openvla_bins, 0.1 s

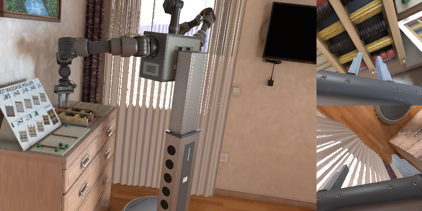R 125 -310 2375, -11 97 24, -64 11 -76, 110. L -591 -8 1864, -12 96 24, -68 10 -72, 34. Base. Camera 601, 11 -96 -24

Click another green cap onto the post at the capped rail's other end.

128 128 128 128 128 128 255 135 133 112 126 140 131 79 128 128 128
